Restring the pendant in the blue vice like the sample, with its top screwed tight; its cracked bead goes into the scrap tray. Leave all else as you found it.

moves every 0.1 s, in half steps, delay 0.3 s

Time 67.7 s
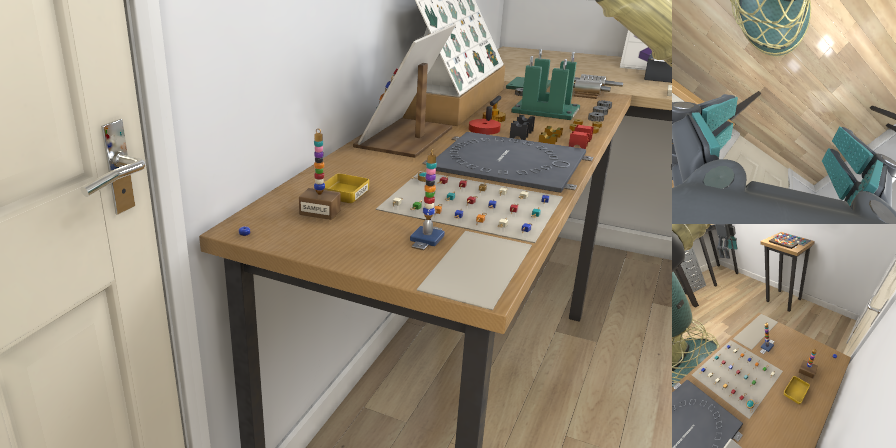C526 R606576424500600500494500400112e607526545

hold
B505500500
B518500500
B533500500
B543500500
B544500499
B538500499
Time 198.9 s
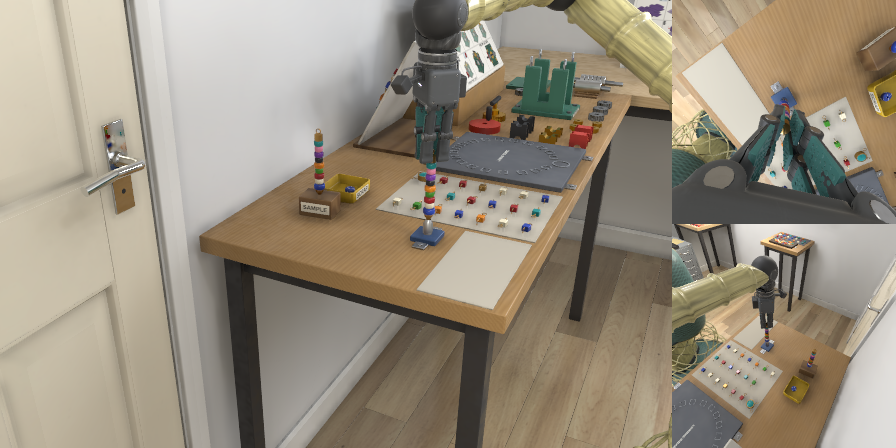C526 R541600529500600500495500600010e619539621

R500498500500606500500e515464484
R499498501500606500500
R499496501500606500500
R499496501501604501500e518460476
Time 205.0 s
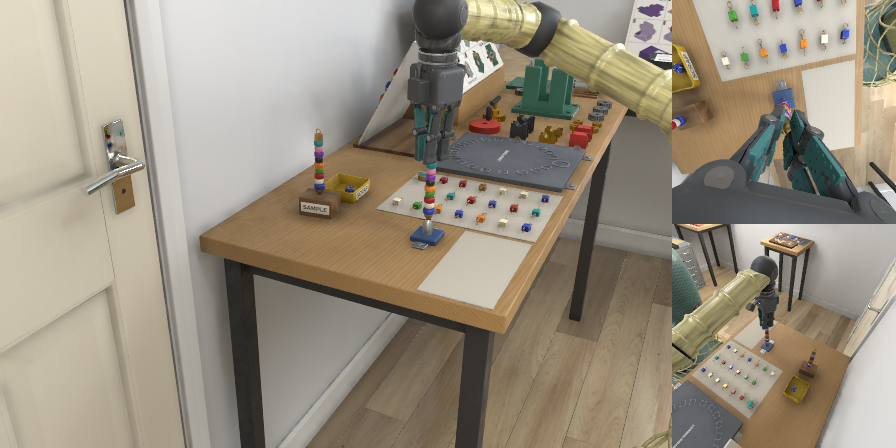C526 R541600529500600500540500408010e608565627

R500500500500574500500
R500498500500548500500
R500498500500536500500
R500498500500534500500
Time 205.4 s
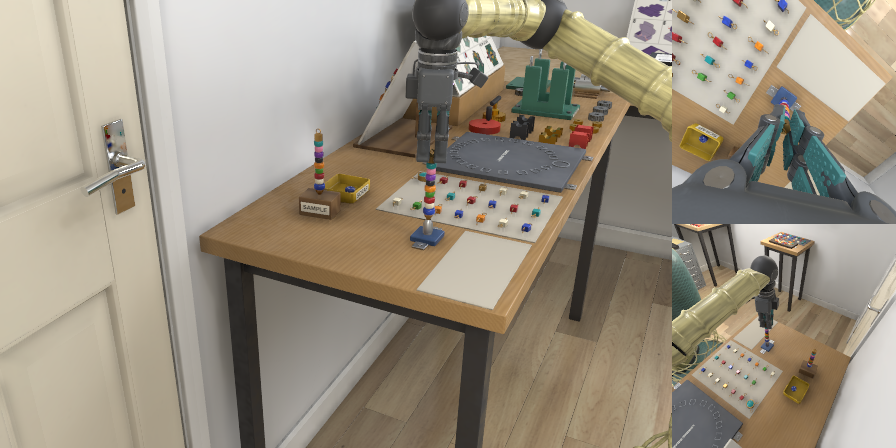C526 R541600529500600500472500404010e610561626

R500498500500534500500
R500498500500536500500
R500498500500560500500
R500498500500588500500
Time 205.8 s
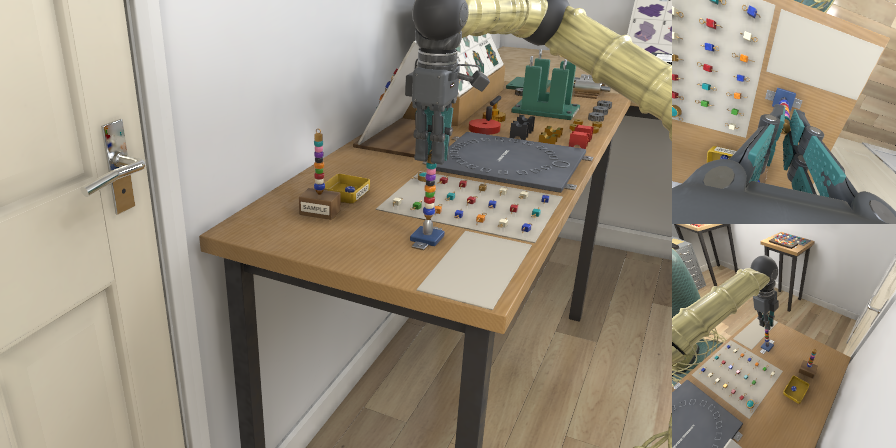C526 R541600529500600500447500415010e611559626

R500498500500600500500e507482496
R500498500500602500500
R500498500500604500500
R500498500500604500500
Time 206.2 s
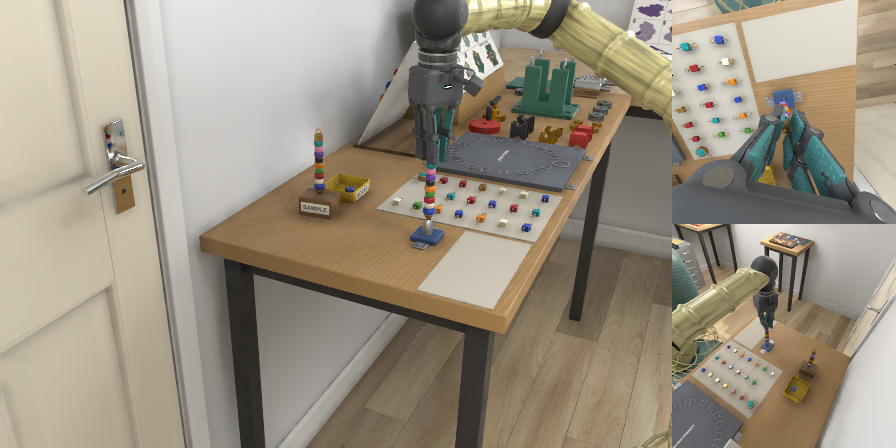C526 R541600529500600500408500460010e612555626

R500498500500604500500
R500498500500604500500
R500498500500604500500e510476494
R500498500500604500500
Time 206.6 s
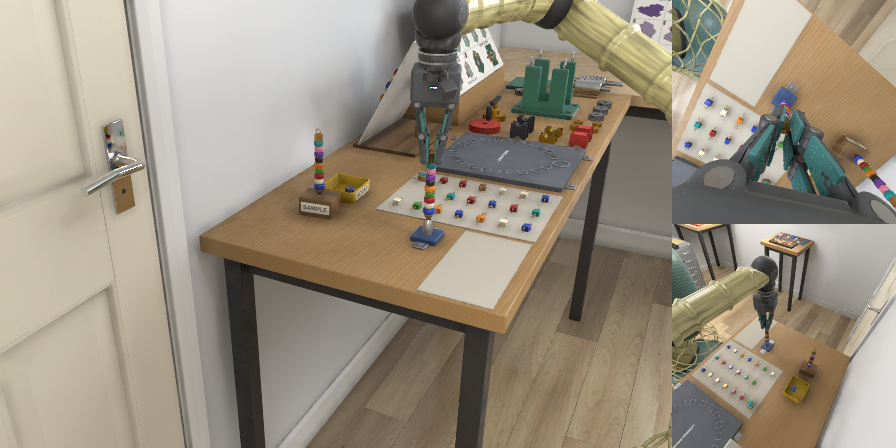C526 R541600529500600500407500537010e615549624

R500498500500604500500
R500498500500604500500
R500498500500604500500e512472489
R500498500500604500500
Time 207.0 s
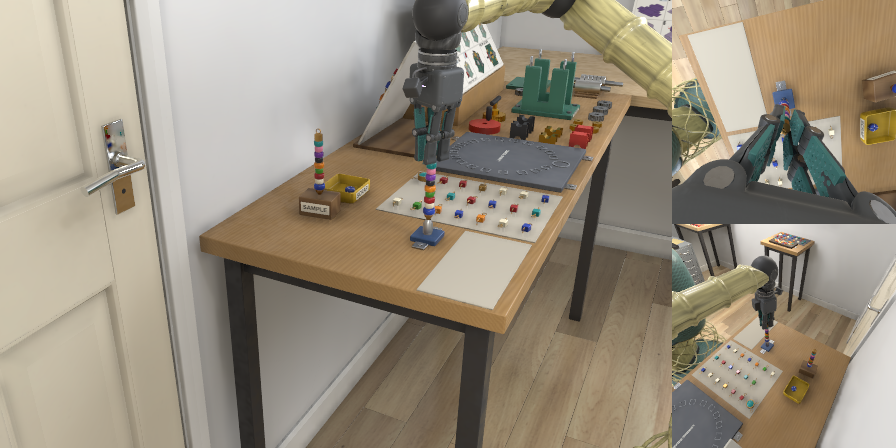C526 R541600529500600500462500593010e618543622

R500498500500604500500
R500498500500604500500
R499498501500604500500e515466484
R499498501500604500500
